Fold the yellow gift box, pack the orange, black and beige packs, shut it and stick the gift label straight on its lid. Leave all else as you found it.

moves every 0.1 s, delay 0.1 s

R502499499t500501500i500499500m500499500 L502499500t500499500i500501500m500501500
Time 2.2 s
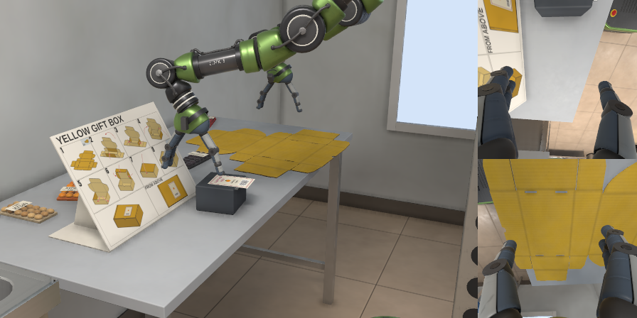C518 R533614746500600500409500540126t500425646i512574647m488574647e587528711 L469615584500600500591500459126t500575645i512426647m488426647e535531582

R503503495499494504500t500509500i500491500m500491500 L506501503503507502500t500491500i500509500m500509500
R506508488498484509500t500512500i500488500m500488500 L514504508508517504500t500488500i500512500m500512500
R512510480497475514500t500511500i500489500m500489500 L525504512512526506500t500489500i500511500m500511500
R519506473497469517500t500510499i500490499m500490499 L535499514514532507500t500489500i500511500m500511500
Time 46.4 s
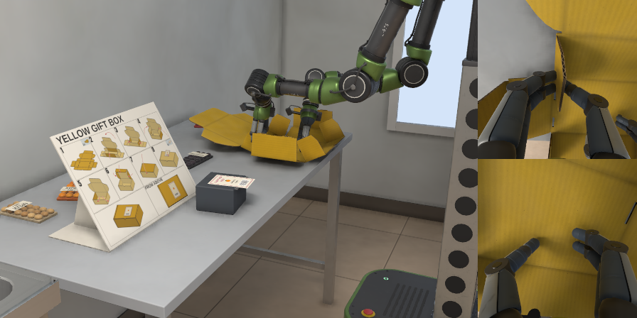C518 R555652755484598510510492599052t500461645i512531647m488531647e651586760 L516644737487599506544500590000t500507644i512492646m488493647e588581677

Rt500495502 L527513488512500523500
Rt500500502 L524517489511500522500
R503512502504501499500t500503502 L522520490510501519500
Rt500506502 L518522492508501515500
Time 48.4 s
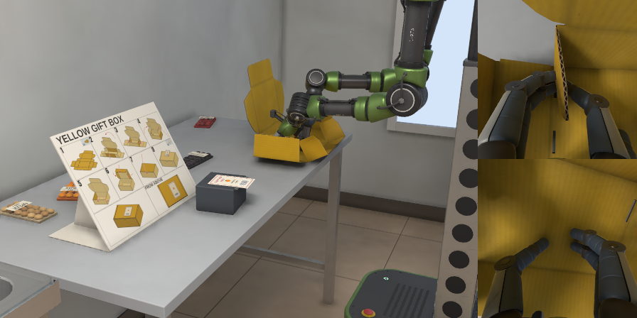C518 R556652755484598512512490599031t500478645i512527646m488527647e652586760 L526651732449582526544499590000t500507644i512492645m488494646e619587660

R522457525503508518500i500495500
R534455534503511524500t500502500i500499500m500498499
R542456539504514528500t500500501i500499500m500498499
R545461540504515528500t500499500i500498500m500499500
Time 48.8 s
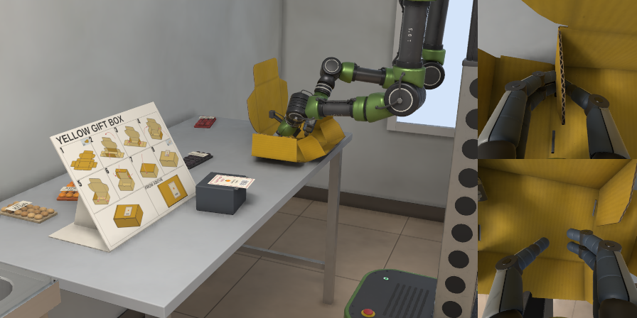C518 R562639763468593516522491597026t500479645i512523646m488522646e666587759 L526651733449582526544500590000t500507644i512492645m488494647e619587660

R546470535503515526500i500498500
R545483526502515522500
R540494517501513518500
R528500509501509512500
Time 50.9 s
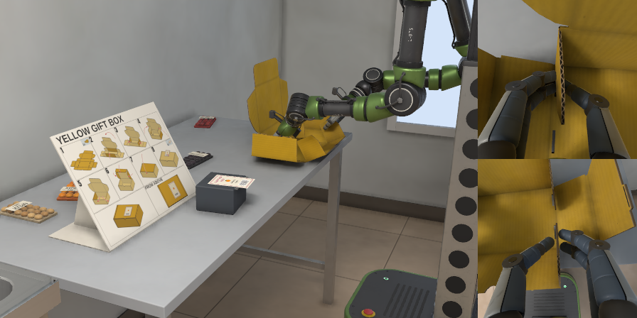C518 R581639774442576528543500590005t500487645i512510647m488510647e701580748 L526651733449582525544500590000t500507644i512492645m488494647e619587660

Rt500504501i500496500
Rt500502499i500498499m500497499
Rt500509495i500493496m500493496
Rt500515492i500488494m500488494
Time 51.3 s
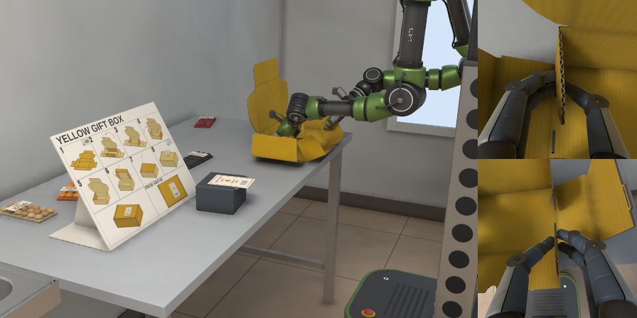C518 R582639774442576528543500590000t500490646i512507647m488507648e701580748 L526651733449582525544500590000t500507644i512492645m488494647e619587660

Rt500516491i500488494m500488493
Ri500487494m500487494
R499500500
R498501500t500515493
hold
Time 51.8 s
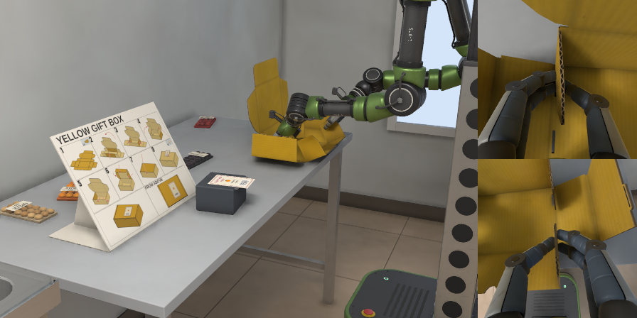C518 R581640774442576528543500590000t500491644i512506646m488505646e701580748 L526651733449582525544500590000t500507644i512492645m488494647e619587660

hold
hold
R495500501498500497500
R491501503496500493500
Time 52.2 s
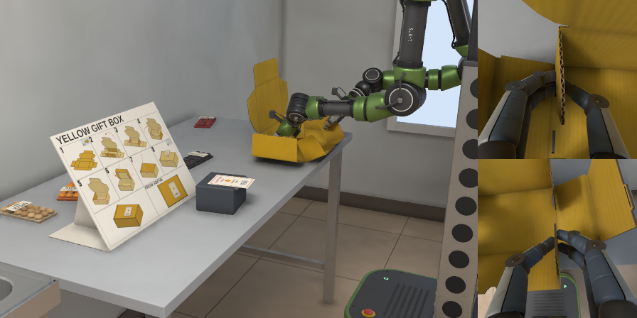C518 R581640774442576528543500590000t500491644i512506646m488506646e701580748 L526651733449582525544500590000t500507644i512492645m488494647e619587660

R486502506494500488500
R482503508492500484500
R480506509491500481500
R479508510491500480500
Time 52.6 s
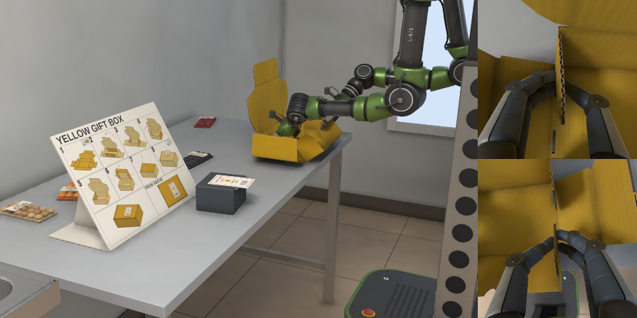C518 R577640776452585523543500590000t500491644i512506646m488506646e694583750 L526651733449582525544500590000t500507644i512492645m488494647e619587660

R479511510491500479500
R480513510490500479500
R481515509490500479500
R483516508490500480500
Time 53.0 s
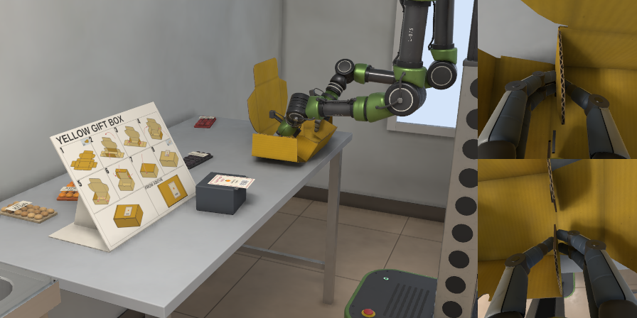C518 R572643779472595513543500591000t500491644i512506646m488505646e677587756 L526651733449582525544500590000t500507644i512492645m488494647e619587660

R486516507492500482500
R488515505493500485500 L501508499500501499500
R491513504495500489500 L502508499504501502500
R494510503496500492500 L502508498508502505500
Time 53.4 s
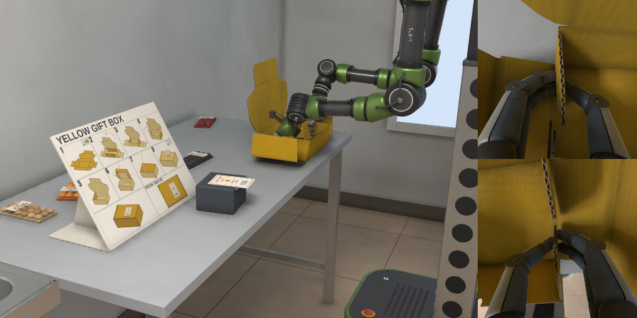C518 R568647780490599505542500591000t500491644i512506646m488505646e661587762 L526651733449582526544500590000t500507644i512492645m488494647e619587660

L502509498509502509500
L503509498508502511500
R499503500 L503509499506501510500
L502509499505500508500
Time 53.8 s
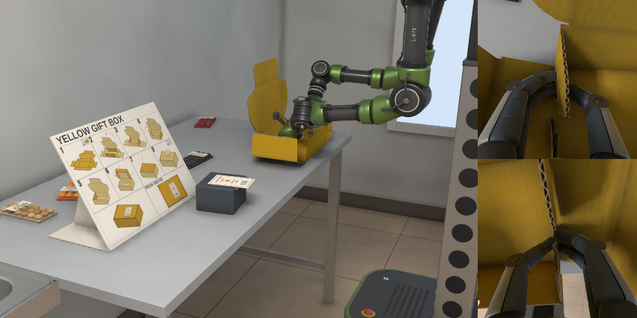C518 R567649781498600502542500591000t500491644i512506646m488505646e656587764 L526651732441573534547496588000t500508644i512492646m488494646e622587658

Li500513494m500511495
hold
hold
hold
hold
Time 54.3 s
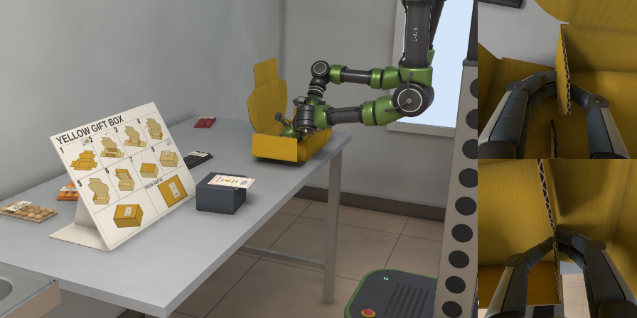C518 R567649781498600502542500591000t500491644i512506646m488505646e655587764 L526651732438570536546496588000t500508644i512492646m488494645e624587657

Rt500508497i500493497m500494498
R499501499t500499500i500499500m500499500
R499500499t500498500i500501500m500501500
R499498499t500497500i500503500m500503500
R500489500t500497500i500504500m500504500
R500478500t500492500i500510500m500510500
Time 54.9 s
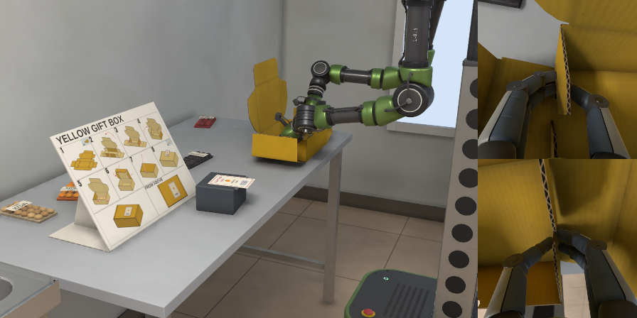C518 R567649781497600502542500591003t500488645i512508647m488508646e655587764 L526651732438570536546496588000t500508644i512492646m488494645e624587657

R502464499t500490500i500513500m500513500
R503455500499501500500t500493500
R505453508494503503500i500506500
R506455518489505507500t500499501
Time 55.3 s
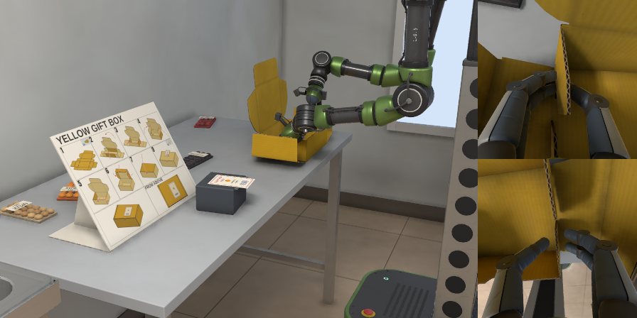C518 R567638781497600501543500590024t500479645i512520647m488520646e656587764 L526651732438570536546496588000t500508644i512492646m488494645e624587657

R509457530484508511500
R511458537481510513500t500499500 L502508500501500502500
R513466542479511514500
R515477544479511514500
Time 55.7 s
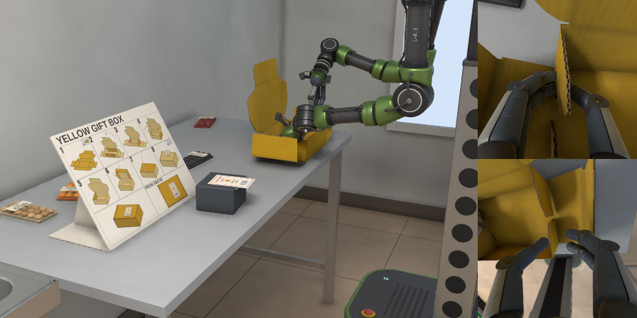C518 R570624790485598485549521585026t500478646i512521647m488521646e658587765 L526651732438570536546496588000t500508644i512492646m488494645e624587657

R517494547478511515500
R519509548478512515500
R518524545478512516500
R516534539479512516500
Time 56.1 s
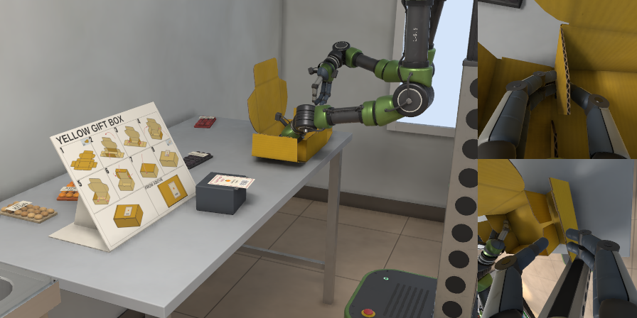C518 R574621802469589467553545572026t500477645i512521647m488521646e658586769 L526651732438570536546496588000t500508644i512492646m488494646e624587657

R510543527480512516500
R505548514482511514500
R500550503485510512500
R498548495488509510500
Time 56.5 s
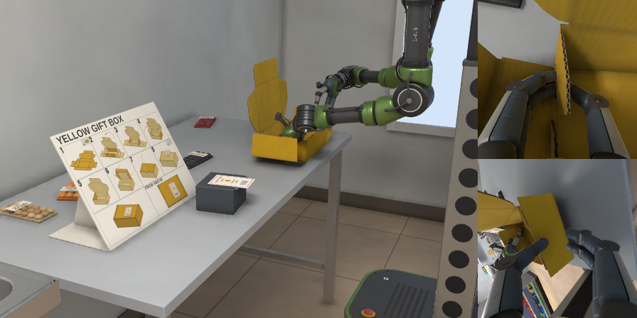C518 R577635812448571452550571550026t500477645i512521647m488521646e658586775 L526651732438570536546496589000t500508644i512492646m488494646e624587657

R498535494492506507500
hold
hold
hold
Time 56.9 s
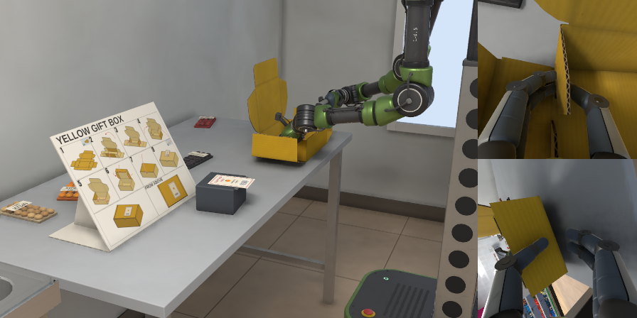C518 R577645811439561450547579540026t500477645i512521647m488521646e656585779 L526651732438570536546496589000t500508644i512492646m488494646e624587657

hold
hold
R494504492498500502500t500498500i500502500m500502500
R489508484496499504500
R485505476495499505500
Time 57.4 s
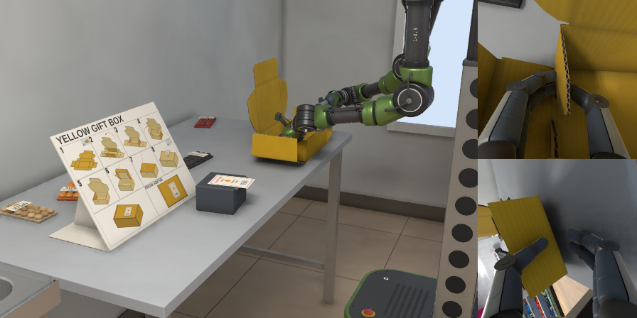C518 R576646809439560449546580539028t500477645i512522647m488522646e656585779 L526651732438570536546496589000t500508644i512492646m488494646e624587657

R486499472496499505500
R489490475
R491482480t500499501 L502508499
R493478483
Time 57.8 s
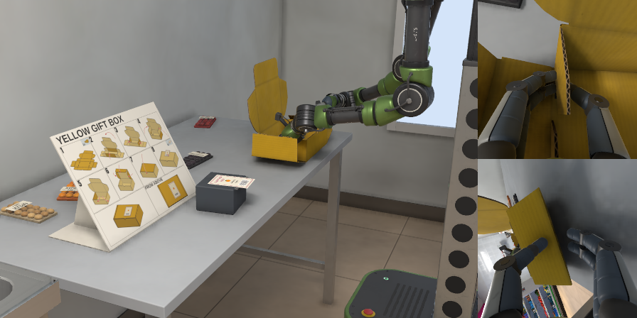C518 R572645802436555446542583536029t500476645i512523647m488523646e655585778 L526651732438570536546496589000t500508644i512492646m488494646e624587657

R492477483501500499500
R491480481504500495500
R489484478507500492500m500499500
R487488476509500489500
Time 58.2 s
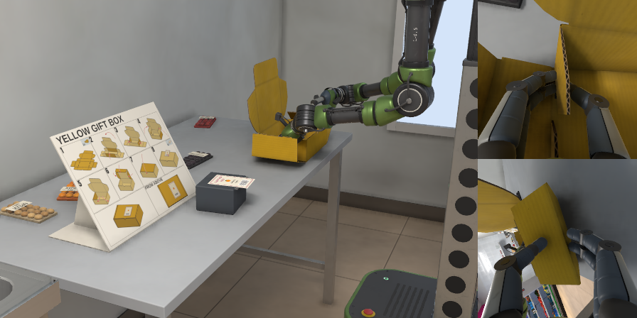C518 R569639797438558447544581538031t500475646i512523647m488524647e659586771 L526651732438570536546496589000t500508644i512492646m488494646e624587657

R486490475510500488500m500498500
R486491474510497489500
R487493475509494491500t500501500m500497500
R488497480512491494500
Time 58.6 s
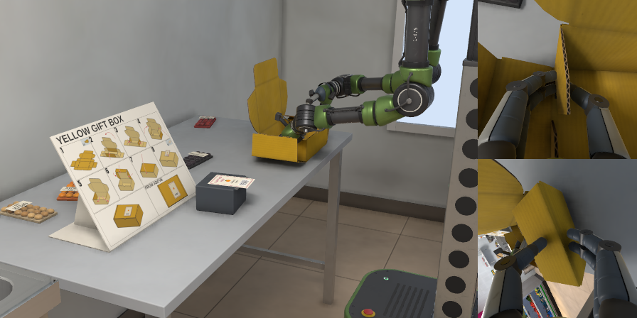C518 R565636789447571453553570547031t500475646i512523647m488524647e662587764 L526651732438570536546496589000t500508644i512492646m488494646e624587657

R490502486515489496500m500497500
R491505491518487498500t500501499
R491506494519486498500
R492507496519487499500t500501499
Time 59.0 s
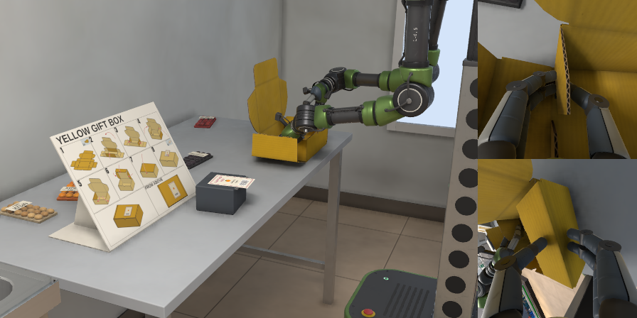C518 R562636785456580460550559564029t500476646i512523647m488522647e661587764 L526651732438570536546496589000t500508644i512492646m488494646e624587657

R492507496518488499500
R493508497517489499500
R494508497516490499500
R494508497516490499500t500500501m500501500
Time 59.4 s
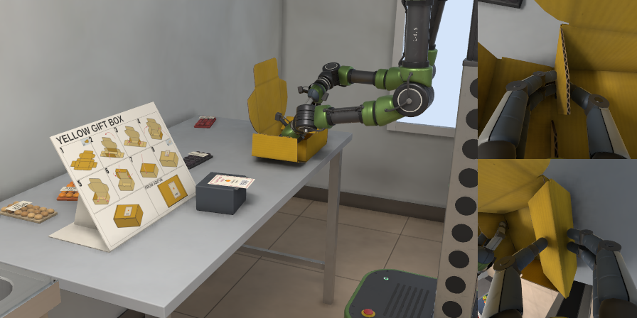C518 R560639784461588471540544580029t500476645i512523647m488522647e659587765 L526651732438570536546496589000t500508644i512492646m488494646e624587657

R494509497516491499500
R492511498518495499500
R491512499519500499500
R491513499520504499500
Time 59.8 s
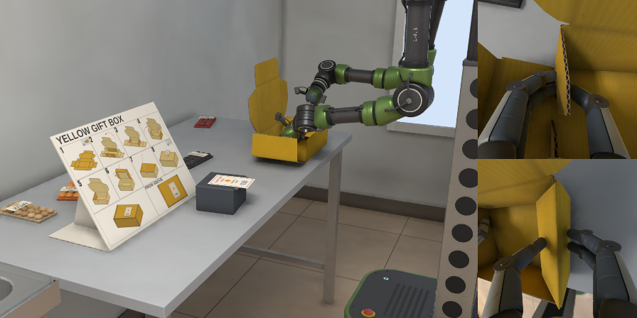C518 R558641784464592484533528590031t500475646i512523647m488522647e658587765 L526651732438570536546496589000t500508644i512492646m488494645e624587657

R491512500519505499500t500502500
R494509500514504500500
Rt500503500
hold
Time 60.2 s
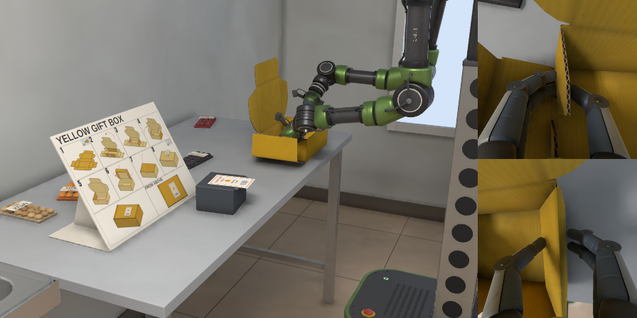C518 R556645784465594503537511592031t500474646i512523647m488523647e660587763 L526651732438570536546496588000t500508644i512492646m488494645e624587657

Rt500503499
Rt500503499
hold
Rt500502500i500495500m500496500
R499502502504501504500t500501500i500494500m500495500
R499504503507502509500m500495500
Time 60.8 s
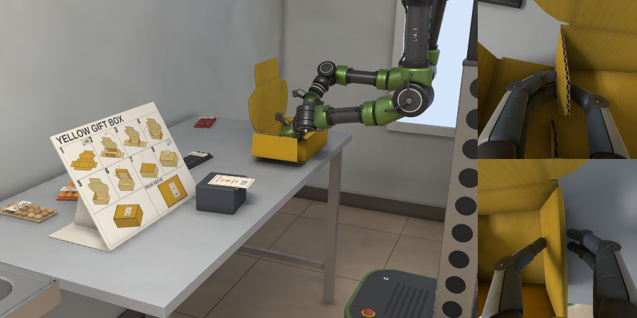C518 R556645784464593505538510592030t500475646i512522647m488522647e660587762 L526651732438570536546496588000t500508644i512492646m488494645e624587657

R500505504511503513500i500494500m500495500
R500505504512504514500i500499500m500499500
R500505504513504515500t500512497i500494498m500494498
R499506505513504515500t500521492i500487494m500488495
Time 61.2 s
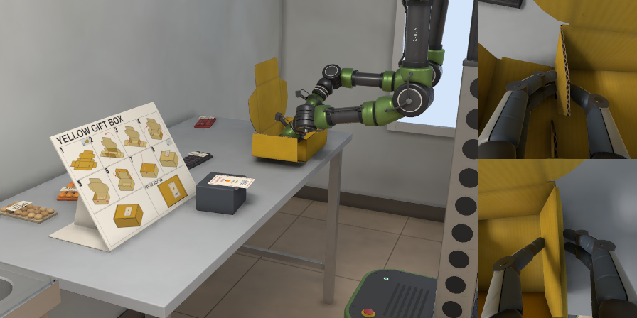C518 R555645785455588514539505592026t500473646i512517647m488517647e666587760 L526651732438570536546496589000t500508644i512492646m488494645e624587657

R500506505513504516500t500526490i500483492m500484493
R500505506512504515500t500523491
R500504505509502512500i500487495
hold
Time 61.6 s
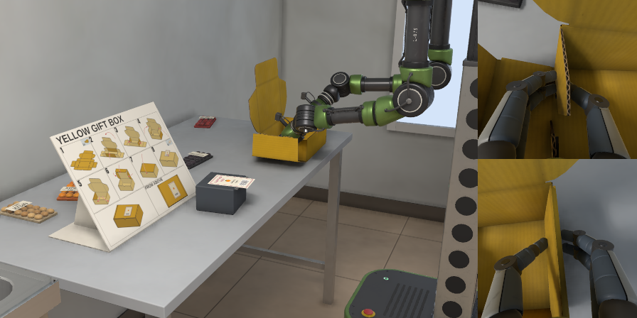C518 R555647786442577527542500591015t500479644i512511645m488512644e674587757 L526651732438570536546496588000t500508644i512492646m488494645e624587657

Rm500490497
hold
hold
hold
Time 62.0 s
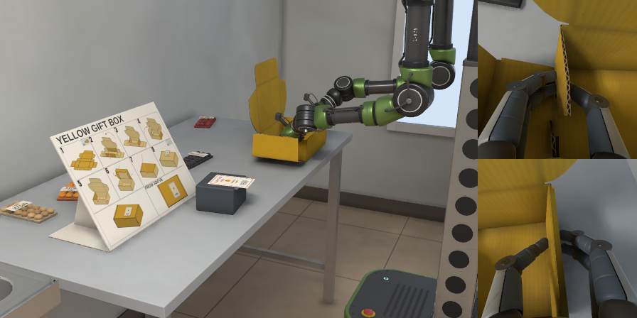C518 R555647786438572531542498591013t500480644i512510644m488510643e676587756 L526651732438570536546496588000t500508644i512492646m488494645e624587657

R500504502500501503500t500518493i500491496m500493498
R500507502501501504500t500517493i500492496
R500510502501501504500t500516494m500494499
R500512502502502503500t500515495i500492497
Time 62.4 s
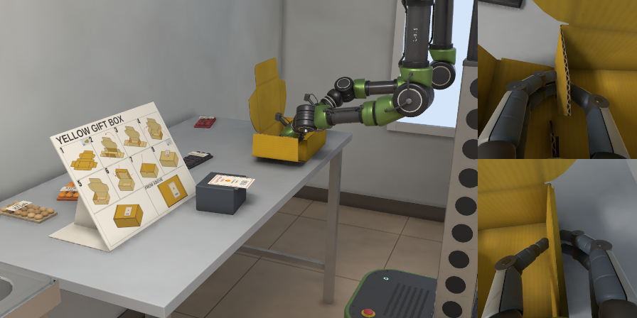C518 R555647786436570531542498591012t500481643i512510644m488510643e676587756 L526651732438570536546496588000t500508644i512492646m488494645e624587657

R500513501502502501500t500513496i500493498
R500514501502503500500
R500516500502503500500t500512496i500492497m500492497
R500517500502502500500i500491497m500492497
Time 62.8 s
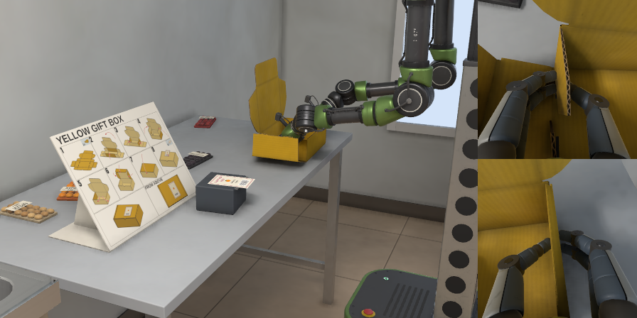C518 R555648787435568534544497590006t500486642i512509644m488509644e676587756 L526651732438570536546496588000t500508644i512492646m488494645e624587657

R500518500
R501519500501501501500
R501519500
hold
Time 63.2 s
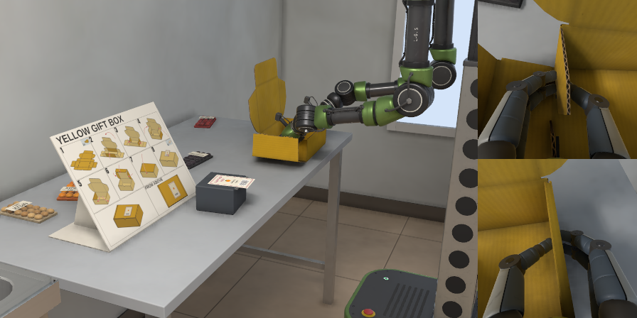C518 R555649787438569537547494588004t500488641i512509644m488509644e676587757 L526651732438570536546496589000t500508644i512492646m488494645e623587657

hold
hold
hold
hold
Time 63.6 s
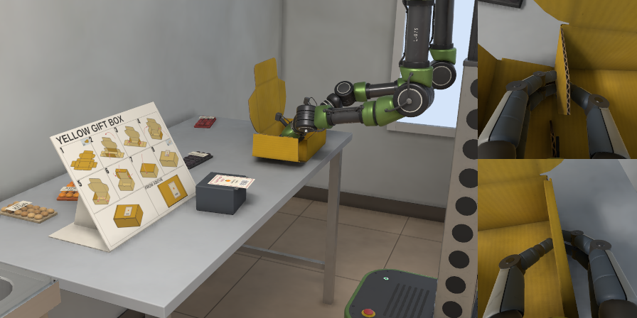C518 R555650787439569538548494588004t500488641i512509644m488509644e676587757 L526651732438570536546496589000t500508644i512492646m488494645e623587657

R501517501500499502500
R501518500501499502500t500507498i500492497m500492498
R501519500m500493498
R501519500t500506499i500493498m500494498
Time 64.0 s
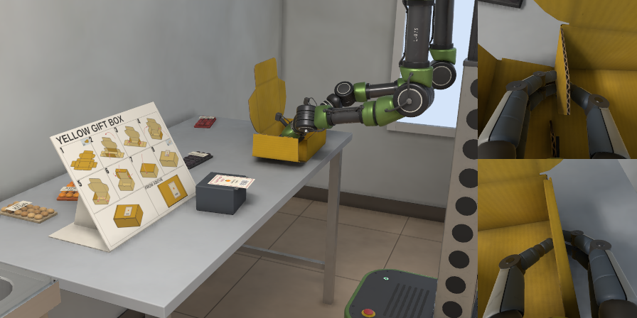C518 R555650787439569539549493587004t500488641i512509644m488510644e676587757 L526651732438570536546496589000t500508644i512492646m488494645e624587657

R501518501500499502500t500505499i500493498
Ri500493498m500494498
Ri500493498
R502513501
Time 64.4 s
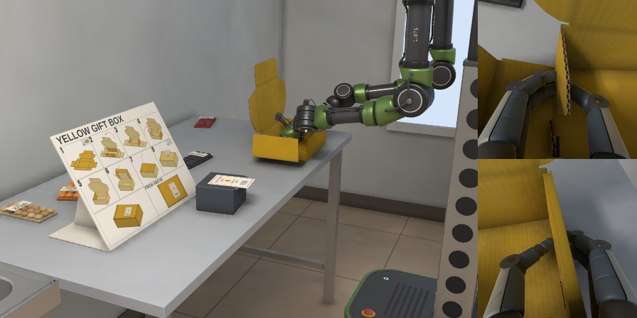C518 R554652787441569541550491586004t500488642i512510645m488510645e675587757 L526651732438570536546495589000t500508644i512492646m488494645e624587657

Rt500504499i500494498
hold
R501512501t500505498i500493497m500493498 Lt500488495i500509497m500509497
R501506501 L502507500t500496499i500503499m500503499
R501500501 L502506499500500501500t500501500i500499500m500499500
R501499501 L503501498497498499500t500502500i500498500m500498500
L505494496493495495500t500503499i500497500m500496500
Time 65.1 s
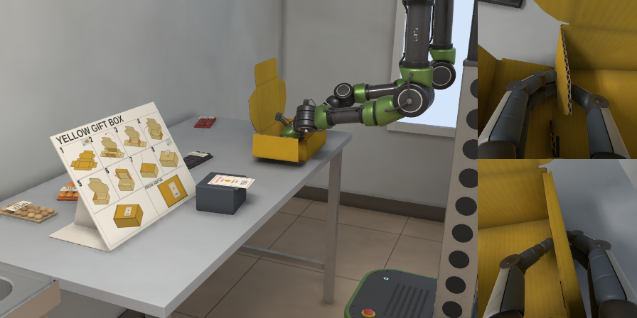C518 R555652787441569541550491586004t500488642i512509645m488510645e676587757 L526651732438570536546496589000t500510645i512492646m488494645e624587657

R502500501499497503500 L508478495491495490500t500503500i500495500m500494501
R502500500 L511460493490497485500t500511500i500489500m500484501
L514438492490498482500t500510501m500488501
L515425488491499482500
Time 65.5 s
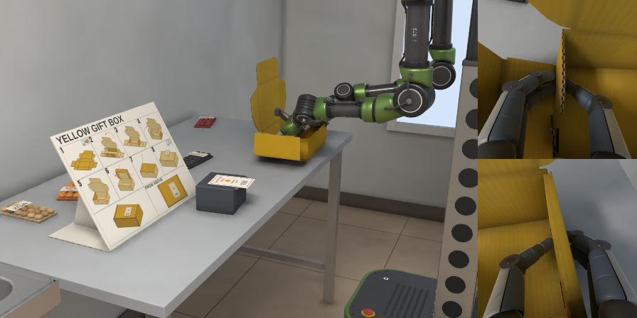C518 R555651787439569540549492587004t500488642i512509645m488510645e676587757 L528646731444578527543499590011t500515645i512486646m488487646e625587656

L507433477498498482500
L496450465507497482500
L485468453515495481500
L479480446520494480500
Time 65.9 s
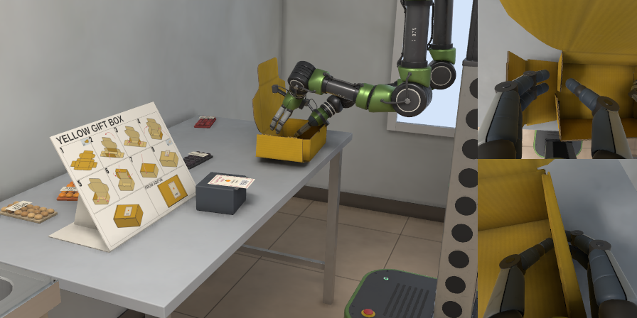C518 R555651787439569539548493587005t500488642i512509645m488510645e676587757 L531626725460589524541494591025t500522645i512480646m488479646e623587658

L478494443524494479500
L478508444526494479500i500499500
L482522448527494479500
L485533455527494480500
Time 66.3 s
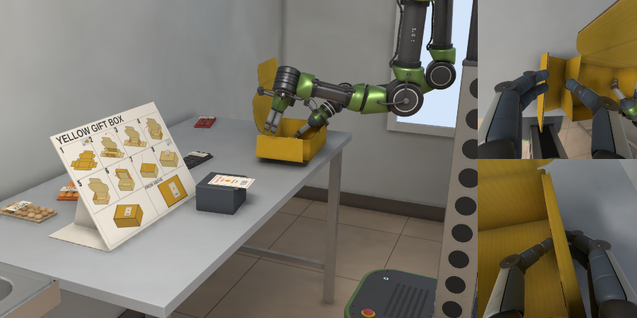C518 R555651787439569539548493587005t500488642i512509645m488510645e676587756 L525623709479588543530464588026t500522645i512479646m488479646e617587661

L492543467526494481500
L498550480525494481500
L505553493522494483500
L508551501519495484500
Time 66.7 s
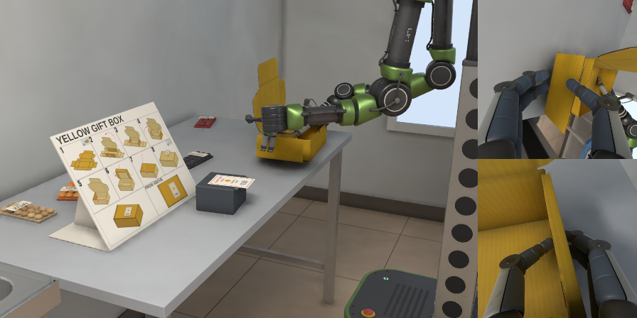C518 R555651787439569539548493588005t500488642i512509645m488510645e676587756 L521635697493574567514434574026t500522645i512479646m488479646e606587659

L508537503513496489500
L506521503
hold
hold
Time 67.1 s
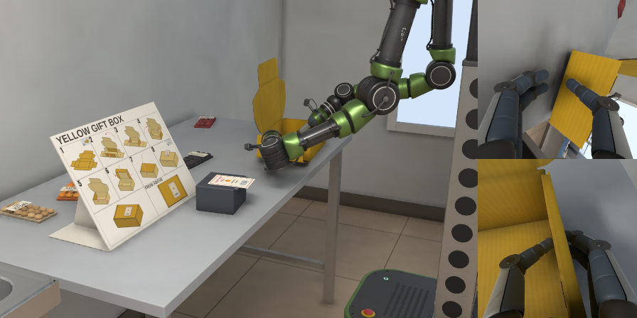C518 R555651787439569539548493588005t500488642i512509645m488510645e676587756 L523647698500562579500421562026t500522645i512479646m488479646e598585657

hold
L501500500
L502500501500500500500t500502500i500498500m500498500
L512501509503497500500
L522502518506495500500
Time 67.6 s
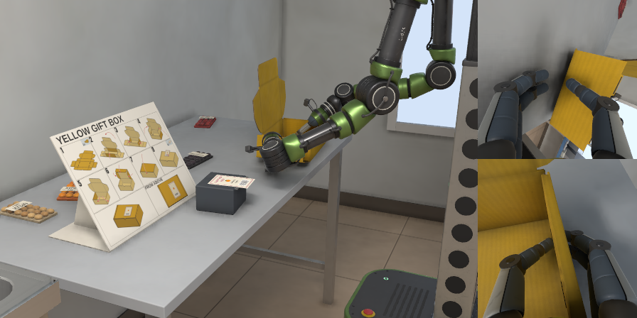C518 R555651787439569539548493588005t500488642i512509645m488510645e676587756 L523648698500561579500421561027t500522645i512478646m488479646e598585657

L526500526507495500500
L522495528507497500500
L516487525
L511481519
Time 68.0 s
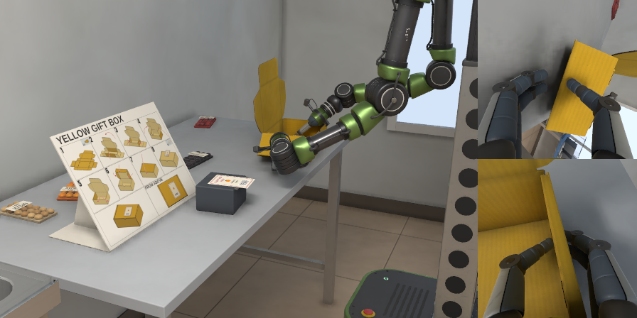C518 R555651787439569539548493588005t500488642i512509645m488510645e676587756 L529648704496556583497417556029t500523645i512477646m488478646e605587659

L508476516
L507476515499500501500t500501500
L507478519494500500500
L509482523489500500500
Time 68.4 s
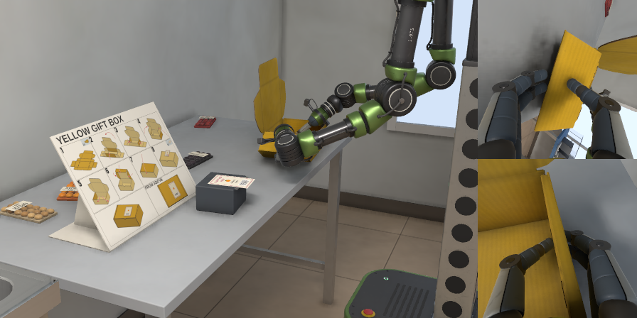C518 R555652787439569539547493588005t500488642i512509645m488510645e676587756 L532641710496555583497416555030t500524645i512477646m488477646e612587660

L510486527485500499500t500501500
L510489528484500500500t500501501
L510490528486503500500t500498500i500501500m500502500
L510491526487505501500t500493498i500504499m500505499
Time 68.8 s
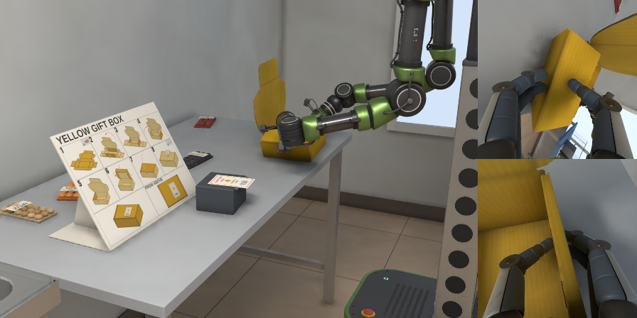C518 R555652787439569539547493588005t500488642i512509645m488510645e676587756 L535637718496566575496425566032t500525645i512477646m488476646e620587660

L507496521487509504500t500494498
L503501516486511508500m500505499
L500504512486513511500t500498500i500502500
L499506510486514513500
